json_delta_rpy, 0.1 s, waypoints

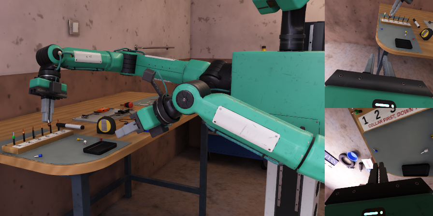R 552 -602 955, 30 24 -92, -95 0 -30, 4. L 556 -260 969, 14 -86 -49, -99 -14 -3, 22. Camera 1104 267 1179, -79 -59 -19, -60 80 0

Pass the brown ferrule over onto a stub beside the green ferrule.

{"right": {"position": {"x": 5.8, "y": -41.1, "z": -3.8}, "rotation": {"roll": -15.3, "pitch": 4.3, "yaw": -1.0}, "grip": 0.00}, "left": {"position": {"x": 0.5, "y": 9.7, "z": -0.9}, "rotation": {"roll": 0.4, "pitch": 1.5, "yaw": 1.7}}}
